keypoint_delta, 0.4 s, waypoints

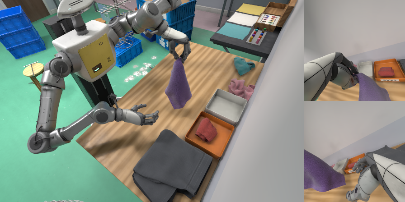R -53 636 459, 61 42 67, 73 1 -68, 65, tips 12 10 134, 25 91 135, 6 92 135, -11 92 132. L 100 445 598, 14 98 -12, -98 15 11, 0, tips 18 -47 133, 26 -62 136, 6 -59 134, -11 -55 132. Base. Camera 1601, -5 78 63, 100 7 0

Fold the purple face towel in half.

R509476519506510493505512479t500500500i500500500m500500500r500501500 L513499498487501494487504506t501487495i497511496m500504498r500499500 B500500500
